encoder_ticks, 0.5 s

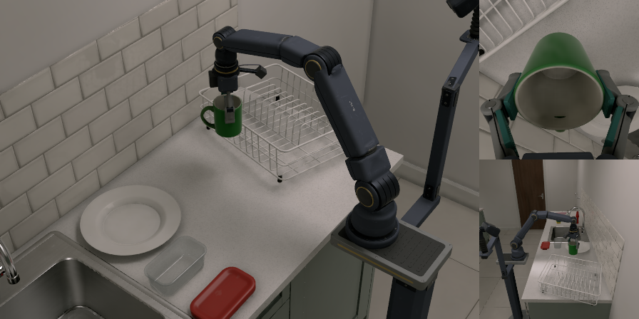R joints 11 32 11 71 -6 77 -47, 599 -41 214, 1 0 -100, -72 70 -1, 77. Camera -458 1197 1394, 49 -59 -64, -78 -62 -3
2178,2411,2171,2857,1981,2924,1516,77

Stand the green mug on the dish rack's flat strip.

2319,2233,2136,3100,2022,2862,1407,64
